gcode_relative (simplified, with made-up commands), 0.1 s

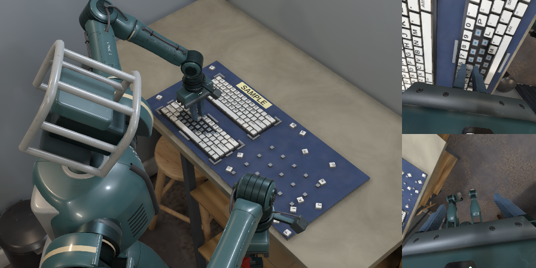R 390 -146 289, 0 0 -100, 0 -100 0, 110. L 215 521 38, 0 0 -100, -76 -65 0, 15. Base. Camera 385 -846 1395, -8 68 -72, 100 4 -7

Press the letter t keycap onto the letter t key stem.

T2 G91 G1 X0.1 Y-0.2 Z-0.8 A0.0 B0.0 C0.0 S11.4
